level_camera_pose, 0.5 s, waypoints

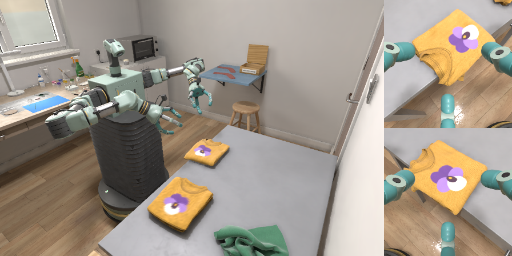R -85 514 931, 82 56 8, -19 42 -89, 79, tips 0 -48 147, 41 24 147, -41 24 146. L 39 513 1113, 22 56 -80, -76 -42 -50, 80, tips 0 48 147, 41 -24 147, -41 -24 147. Base. Camera 1483, -1 50 87, 100 2 0
R479629483582556508481542411079t500500500i500500500m500500500 L510628528522556420424458450080t500500500i500500500m500500500 B500500500

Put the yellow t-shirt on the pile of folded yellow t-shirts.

R479660483582556508481542411080 L510659528522556420424458450079i499500500
